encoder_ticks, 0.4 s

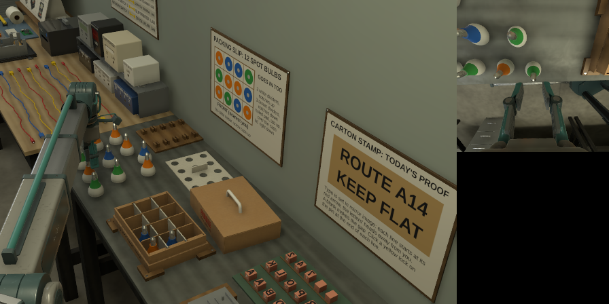R joints -21 94 150 147 0 -94 60, 756 266 948, 0 0 -100, -64 -77 0, 36. Torso joints 627. Base. Camera -489 -583 1868, 81 26 -52, 32 -95 2
1813,3122,150,147,2047,974,2734,36,627,0,0,2048

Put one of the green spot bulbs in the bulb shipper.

1813,3084,148,145,2047,1013,2733,36,627,0,0,2048
